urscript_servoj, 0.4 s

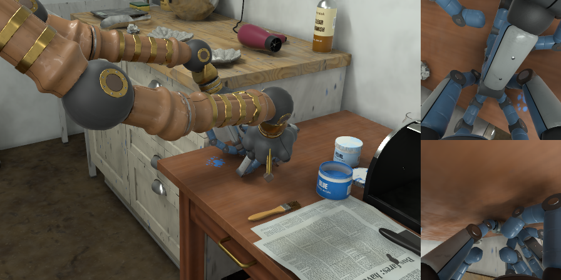R joints 32 44 -58 50 68 -53 -100, 888 -209 19, 39 48 -78, -20 88 44, 16, tips 0 -2 179, 34 0 132, 0 34 132, -34 0 132. L joints -47 53 69 46 -34 -55 58, 861 -126 31, 37 -24 -90, -50 -87 2, 20, tips 0 21 177, 21 -2 178, 0 -19 176, -20 -1 177. Torso joints 402. Camera 148 -1054 602, 50 75 -43, 84 -54 2
servoj([0.5592, 0.7652, -1.0131, 0.8750, 1.1783, -0.9226, -1.7406]) # right
rq_move(234) # right
set_thumb([0.000, -0.002, 0.179]) # right
set_index([0.034, 0.000, 0.132]) # right
set_middle([0.000, 0.034, 0.132]) # right
set_ring([-0.034, 0.000, 0.132]) # right
servoj([-0.8258, 0.9215, 1.2050, 0.8111, -0.5977, -0.9654, 1.0061]) # left
rq_move(229) # left
set_thumb([0.000, 0.021, 0.177]) # left
set_index([0.021, -0.002, 0.178]) # left
set_middle([0.000, -0.019, 0.176]) # left
set_ring([-0.020, -0.001, 0.177]) # left
set_torso([0.402])

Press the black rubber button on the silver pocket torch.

servoj([0.5536, 0.7746, -1.0016, 0.8483, 1.1956, -0.9270, -1.7684]) # right
rq_move(237) # right
set_thumb([0.000, 0.001, 0.179]) # right
set_middle([0.000, 0.034, 0.133]) # right
set_ring([-0.033, 0.000, 0.132]) # right
servoj([-0.8195, 0.9225, 1.2029, 0.7971, -0.6050, -0.9613, 1.0136]) # left
rq_move(234) # left
set_thumb([0.000, 0.019, 0.176]) # left
set_index([0.016, 0.000, 0.176]) # left
set_middle([0.000, -0.017, 0.175]) # left
set_ring([-0.016, 0.000, 0.175]) # left
